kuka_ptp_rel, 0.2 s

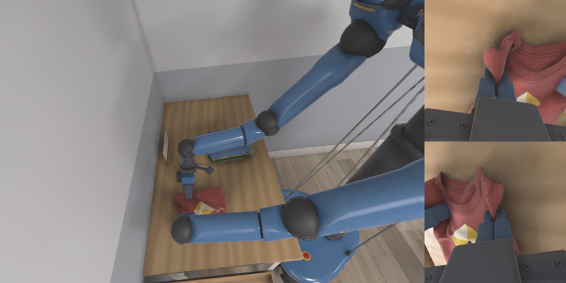R joints -8 38 52 21 -80 5, 671 -53 38, 13 37 -92, 4 -93 -37, 5. L joints -7 44 38 20 -77 2, 676 71 18, 6 -34 -94, -4 -94 34, 8. Torso joints 661. Base. Camera 563 336 815, -2 -65 -76, -99 11 -6

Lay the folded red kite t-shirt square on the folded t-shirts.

R: GRIP(0.0)
L: PTP_REL {A1 0.01, A2 -0.19, A3 0.43, A4 0.07, A5 -0.14, A6 0.04}
L: GRIP(4.8)
